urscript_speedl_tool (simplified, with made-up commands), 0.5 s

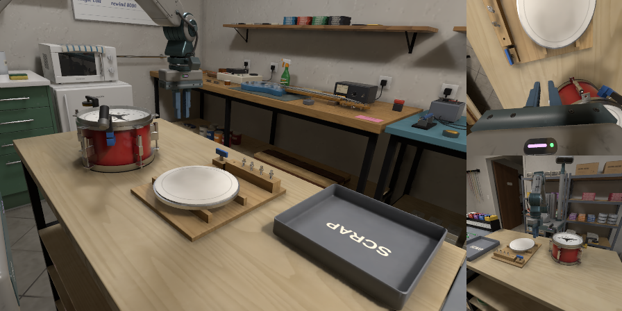R -135 203 804, 1 100 0, -80 1 -60, 16. Base. Camera 381, 2 37 93, 100 -6 0

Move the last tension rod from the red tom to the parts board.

speedl(in_tool([-0.217, 0.180, -0.003, 0.01, 0.00, -0.68]), a=5)
rq_move(219)
set_base([0.000, 0.000, 0.000])
